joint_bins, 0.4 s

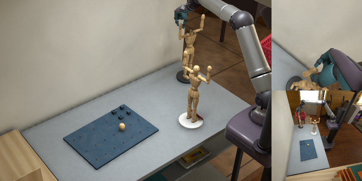R joints 12 46 -4 49 14 50 -25, 758 -129 394, 1 -5 -100, 100 7 0, 12, tips 16 28 124, 16 65 126, 7 45 63, -10 42 57, -22 41 51. Torso joints 689. Base. Camera -703 1328 1517, 62 -49 -61, -62 -79 0

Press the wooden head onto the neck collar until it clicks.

128 127 128 126 128 131 129 122 127 115 128 127 141 128 128 127 135 128 127 131 127 128 132 128 128 128 128
